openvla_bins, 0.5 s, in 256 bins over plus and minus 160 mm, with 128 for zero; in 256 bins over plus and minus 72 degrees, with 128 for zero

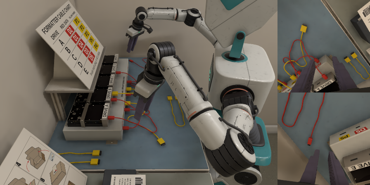R -55 -281 1381, -27 64 72, -60 48 -64, 23. L 10 71 762, -20 69 69, -53 52 -68, 44. Base. Camera 722, -1 -80 -60

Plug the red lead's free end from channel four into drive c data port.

133 126 183 132 137 141 45 128 128 128 128 128 128 87 128 128 128
